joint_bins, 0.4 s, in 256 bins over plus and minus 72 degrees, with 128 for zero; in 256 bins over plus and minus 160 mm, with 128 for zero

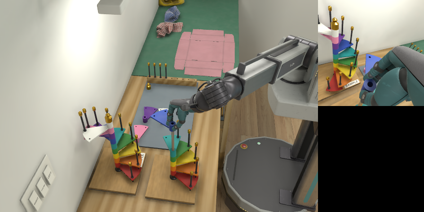R joints -64 105 227 -43 -95 108, 499 599 1151, 28 26 -92, 71 -70 2, 16, tips 16 29 122, 23 59 122, 6 60 123, -8 29 64, -17 31 56. Torso joints 648. Base. Camera 290 1380 1966, 23 -71 -67, -96 -27 -4

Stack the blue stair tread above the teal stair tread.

128 120 118 128 134 133 1 128 128 128 128 128 128 128 128 128 128 128 128 128 128 128 128 128 128 128
